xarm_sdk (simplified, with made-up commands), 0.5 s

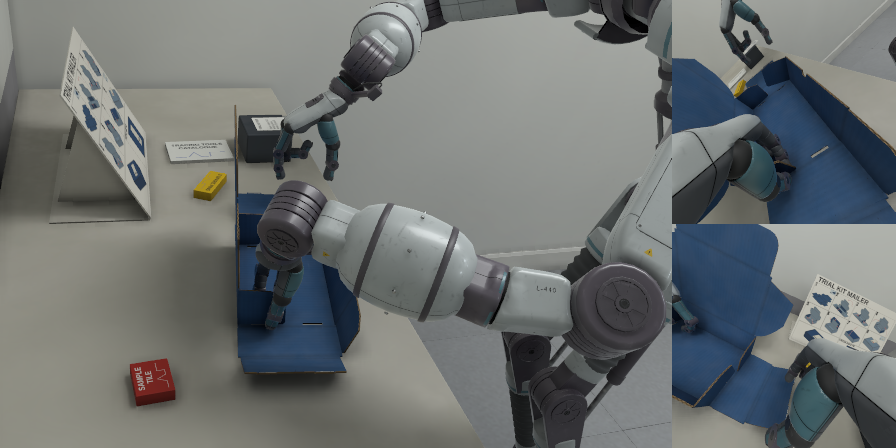R 641 -124 108, -1 14 -99, 100 0 -1, 51, tips 21 9 153, 22 107 154, 8 54 93. L 722 245 22, 12 15 -98, -6 99 14, 19, tips 21 -53 151, 31 -70 151, 6 -114 148. Base. Camera 819 1204 772, -16 -85 -50, -99 13 10
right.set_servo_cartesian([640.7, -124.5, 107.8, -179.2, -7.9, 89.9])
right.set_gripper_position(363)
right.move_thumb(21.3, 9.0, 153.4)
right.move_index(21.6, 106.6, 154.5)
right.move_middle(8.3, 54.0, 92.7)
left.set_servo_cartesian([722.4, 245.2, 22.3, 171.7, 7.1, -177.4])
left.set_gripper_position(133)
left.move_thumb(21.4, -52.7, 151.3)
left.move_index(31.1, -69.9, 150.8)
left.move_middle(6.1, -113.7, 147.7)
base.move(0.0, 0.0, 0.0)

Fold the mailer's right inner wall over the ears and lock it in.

right.set_servo_cartesian([635.9, -181.6, 61.6, -178.6, -6.9, 89.8])
right.move_thumb(21.2, 9.5, 153.5)
right.move_index(21.4, 106.3, 154.3)
right.move_middle(8.3, 54.0, 92.3)
left.set_servo_cartesian([723.6, 249.5, 2.6, 169.1, 6.2, -177.5])
left.set_gripper_position(28)
left.move_thumb(21.1, -67.6, 145.4)
left.move_index(30.3, -62.5, 149.0)
left.move_middle(6.1, -114.2, 150.7)
